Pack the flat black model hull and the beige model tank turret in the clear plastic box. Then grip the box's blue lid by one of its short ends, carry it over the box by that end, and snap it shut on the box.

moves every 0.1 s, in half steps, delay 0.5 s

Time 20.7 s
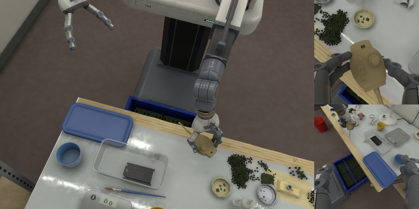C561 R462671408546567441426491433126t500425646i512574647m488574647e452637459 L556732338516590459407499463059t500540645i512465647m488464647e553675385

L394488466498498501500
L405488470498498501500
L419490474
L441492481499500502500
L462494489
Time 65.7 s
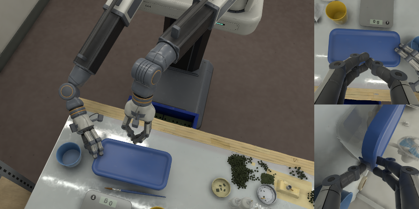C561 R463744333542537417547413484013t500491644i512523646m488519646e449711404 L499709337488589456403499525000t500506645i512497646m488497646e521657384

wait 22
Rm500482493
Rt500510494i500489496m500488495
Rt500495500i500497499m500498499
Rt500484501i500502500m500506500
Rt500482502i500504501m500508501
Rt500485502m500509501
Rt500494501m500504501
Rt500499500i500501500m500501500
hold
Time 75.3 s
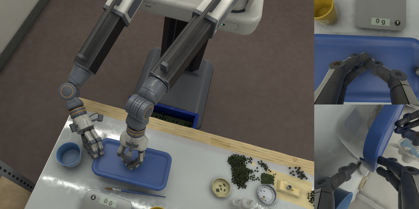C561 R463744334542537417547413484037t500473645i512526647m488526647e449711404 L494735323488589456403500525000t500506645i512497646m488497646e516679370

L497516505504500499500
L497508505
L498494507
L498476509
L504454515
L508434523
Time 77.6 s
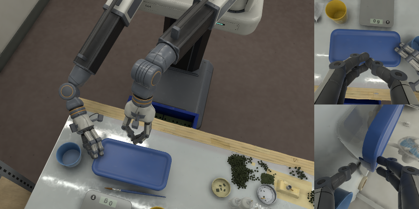C561 R463744333542537417547413484037t500473645i512526647m488526647e449711404 L499709337488590458403499525000t500506645i512497646m488497646e520657383

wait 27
R506498498
R512498497
R517498495
R515494496
R510488497
R504482499
R502482499
R502486501
R502490501
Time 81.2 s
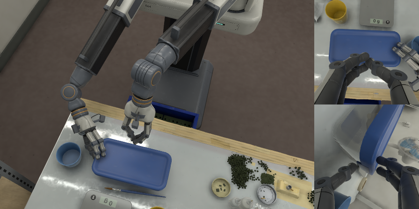C561 R465744332542537417547413484037t500473645i512526647m488526647e451711403 L499709337488590458403499525000t500506645i512497646m488497646e520657383

Rt500502500
hold
hold
hold
Rt500502500
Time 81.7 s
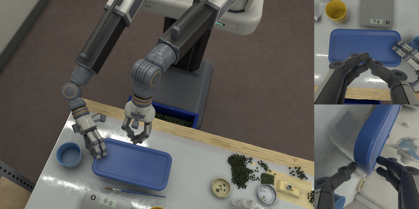C561 R466742332542537417547413484037t500472645i512526647m488526647e452709403 L499710337488590458403499525000t500506645i512497646m488497646e520657383

hold
hold
hold
hold
hold
hold
Rt500502499
hold
hold
hold
hold
hold
hold
hold
Rt500501500
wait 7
R501500502 L503492503t500499499m500500499
R501504502 L503488505t500505500i500494500m500493500
R501510502 L502480508t500515501i500486501m500486501
R499512502 L503474512t500517500i500481500m500481501
R491508505501500502500 L504466514t500515500i500483500m500483500
R482500509 L506462515t500508500m500489500
R473482514t500499500 L504460515
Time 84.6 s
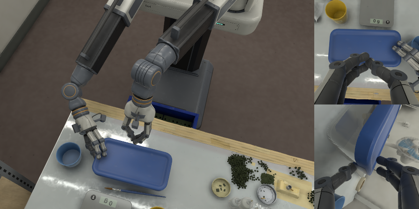C561 R466742332542537417547413484036t500473646i512526647m488526647e451710403 L499709337488590458403499525000t500506645i512497646m488497646e521656383

R466462519 L505460517
R464440526 L504464515
R465424532 L506468513
R464418543 L505478509
R462418552 L502486508
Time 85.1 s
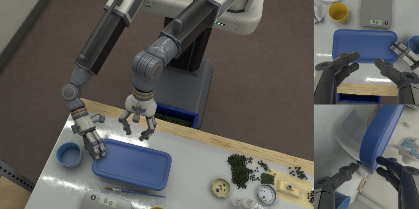C561 R463744333541538417548414484035t500474645i512526647m488526647e449710404 L500702340488590458403499525032t500525645i512476646m488476646e521650386

R460420560 L501490504
R463424562
R470438551
R479454537
R489474520
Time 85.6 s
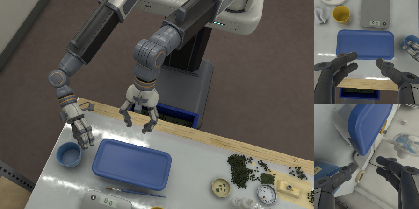C561 R453728341541538417548414484036t500473645i512526647m488526647e441695413 L501695343488590458403499525034t500526646i512475646m488475646e522645388

R498488507
hold
R502498501
hold
hold
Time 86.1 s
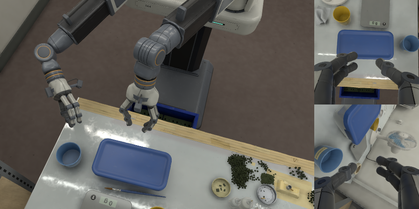C561 R445713353541538417548414484036t500473645i512526647m488526647e436684423 L501694343488590458403499525034t500526646i512475646m488475646e522644388

hold
hold
hold
hold
hold
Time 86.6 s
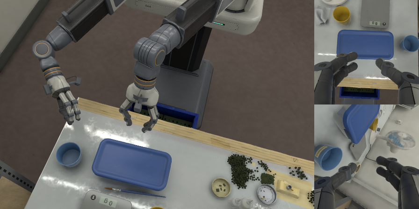C561 R445713353541538417548414484036t500473645i512526647m488526647e436684423 L501695343488590458403499525034t500526646i512475646m488475646e522644388

hold
hold
hold
hold
hold
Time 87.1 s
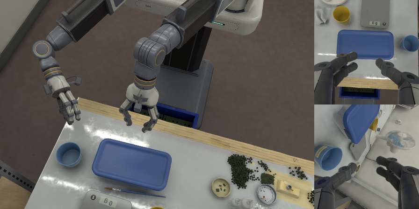C561 R445713353541538417548414484036t500473645i512526647m488526647e436684423 L501695343488590458403499525034t500526646i512475646m488475646e522644388

done
